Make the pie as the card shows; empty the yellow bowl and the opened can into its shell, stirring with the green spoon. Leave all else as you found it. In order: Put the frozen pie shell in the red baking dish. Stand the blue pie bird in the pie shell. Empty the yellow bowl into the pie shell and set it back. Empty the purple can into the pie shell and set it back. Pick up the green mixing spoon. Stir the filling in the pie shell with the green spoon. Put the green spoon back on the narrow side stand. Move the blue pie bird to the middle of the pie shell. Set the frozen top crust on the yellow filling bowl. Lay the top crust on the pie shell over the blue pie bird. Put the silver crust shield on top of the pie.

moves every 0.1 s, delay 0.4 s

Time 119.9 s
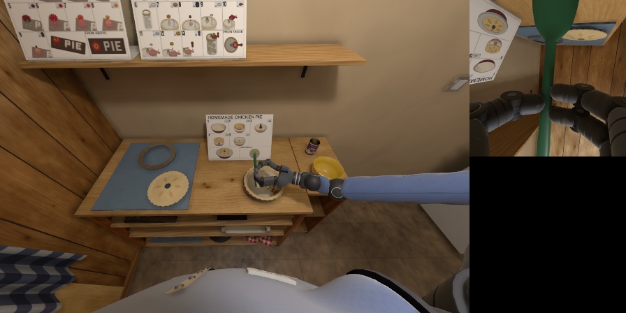C549 R523658366407512535465500406005t500485659i515512660m485512660e679578296 E500549

hold
hold
hold
hold
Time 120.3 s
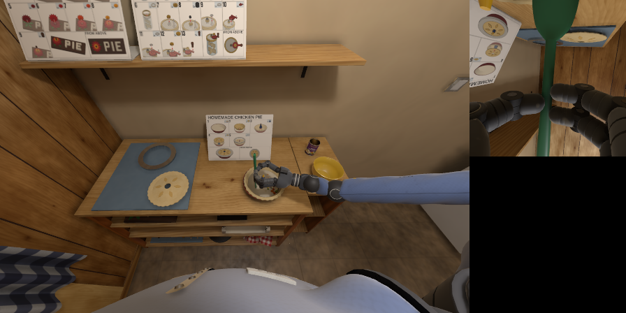C549 R523660366407512535465500406005t500485659i515512660m485512660e679578297 E500549

R499499500
hold
hold
hold
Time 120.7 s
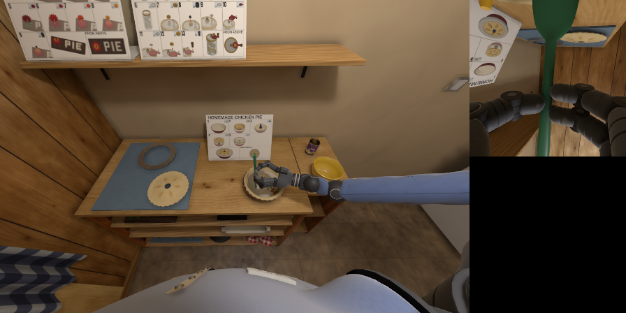C549 R523660366407512535465500406005t500485659i515512660m485512660e679578297 E500549

R503502494
R508505490
R514507487
R517507487
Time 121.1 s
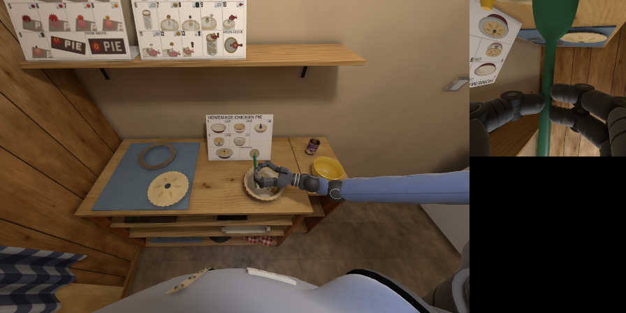C549 R523660367407512535465500406005t500485659i515512660m485512660e679578297 E500549

R520508489
R521507492
R523504496
R523501500e507491488
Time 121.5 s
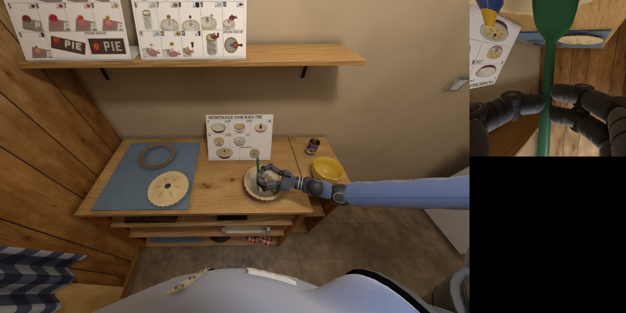C549 R529663362407512535465501406005t500485659i515512660m485512660e681578292 E500549

R523499505
R522499510
R520499514
R517499517
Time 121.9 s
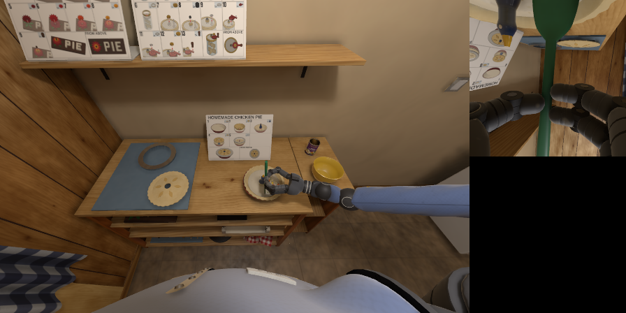C549 R539665361407512535465500406005t500485659i515512660m485512660e684576286 E500549

R513499521
R509499522
R505499523
R501499524e494502514
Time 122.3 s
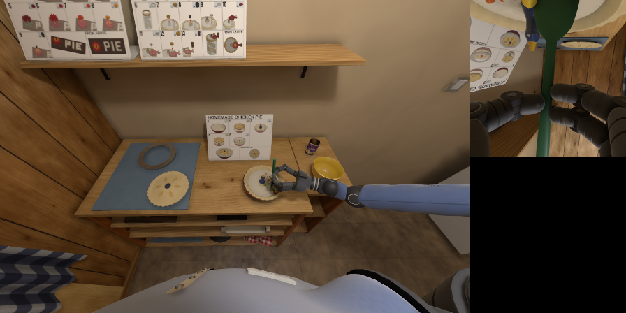C549 R548665367407512535465500406005t500485659i515512660m485512660e686574283 E500549

R495499524e493502517
R492499524e490504520
R487498521
R484499519
